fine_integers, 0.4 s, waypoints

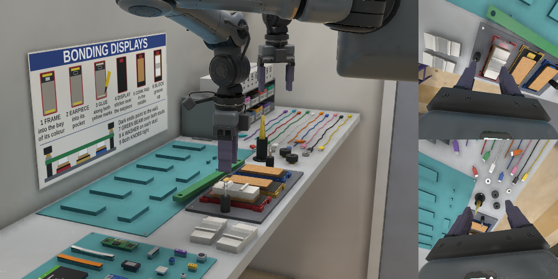R 352 -320 199, 0 0 -100, -81 -59 0, 74. L 313 124 104, 1 0 -100, 19 -98 1, 52. Base. Camera -133 1186 476, 40 -87 -27, -91 -42 0
35178,-32022,19880,27994,-14148,-19,7354,31298,12371,10360,31222,3064,182,5224,0,0,0

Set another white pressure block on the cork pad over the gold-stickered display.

35166,-32006,19893,27979,-14132,-42,7354,30187,21080,10163,28584,12974,77,5624,10,-14,6
